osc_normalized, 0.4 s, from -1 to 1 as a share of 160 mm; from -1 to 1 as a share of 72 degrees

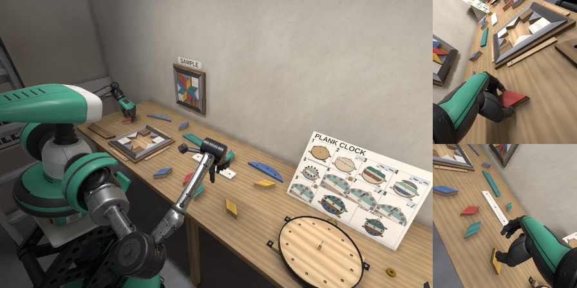R 395 -426 181, -1 0 -100, 87 49 -1, 40, tips 15 19 124, 24 74 126, 6 74 125, -10 41 66, -21 39 60. L 570 467 28, 0 1 -100, -21 98 1, 20, tips 15 -22 124, 15 -71 125, 6 -43 71, -10 -40 63, -21 -39 57. Base. Camera -97 -832 764, 64 52 -57, 64 -77 2

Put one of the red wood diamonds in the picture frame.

[0.000, 0.000, 0.000, 0.000, 0.000, 0.000, 0.18, 0.000, 0.000, 0.000, 0.000, 0.000, 0.000, 0.000, 0.000, 0.000, 0.000, 0.000, 0.000, 0.000, 0.000, 0.000, 0.001, 0.000, 0.034, 0.000, 0.000, 0.000, 0.89, 0.000, 0.000, 0.000, 0.000, 0.000, 0.000, 0.001, -0.001, -0.024, 0.001, -0.001, -0.017, -0.002, -0.002, -0.011, 0.000, 0.000, 0.000]
